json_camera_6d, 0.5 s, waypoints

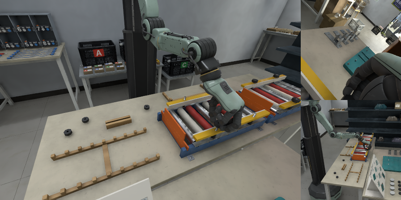R 251 81 489, -1 84 55, 60 44 -66, 23, tips 19 33 148, 30 75 149, 9 76 150, -14 52 68. Base. Camera 487, 2 -81 -59
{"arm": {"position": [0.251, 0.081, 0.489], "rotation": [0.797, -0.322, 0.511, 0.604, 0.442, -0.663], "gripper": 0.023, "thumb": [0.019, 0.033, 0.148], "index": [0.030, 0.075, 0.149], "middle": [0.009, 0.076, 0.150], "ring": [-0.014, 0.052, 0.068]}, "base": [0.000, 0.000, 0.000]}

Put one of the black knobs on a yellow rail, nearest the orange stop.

{"arm": {"position": [0.252, 0.090, 0.496], "rotation": [0.796, -0.322, 0.512, 0.605, 0.443, -0.662], "gripper": 0.008, "thumb": [0.020, 0.047, 0.144], "index": [0.029, 0.069, 0.148], "middle": [0.008, 0.069, 0.147], "ring": [-0.014, 0.052, 0.068]}, "base": [0.000, 0.000, 0.000]}
